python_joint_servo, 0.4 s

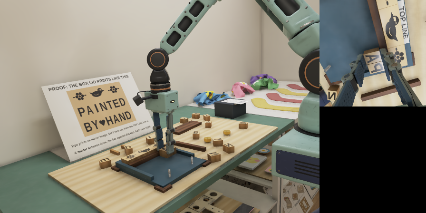R joints 8 33 35 113 -28 42 -47, 453 152 58, 0 0 -100, 100 -1 0, 33. Torso joints 295. Base. Camera -134 728 379, 70 -68 -22, -71 -70 -8
arm.servo_j([0.144, 0.580, 0.606, 1.964, -0.481, 0.741, -0.814])
arm.gripper.move(0.033)
torso.move(0.295)
base.move(0.000, 0.000, 0.000)

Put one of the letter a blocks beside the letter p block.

arm.servo_j([0.142, 0.581, 0.604, 1.964, -0.483, 0.739, -0.811])
arm.gripper.move(0.048)
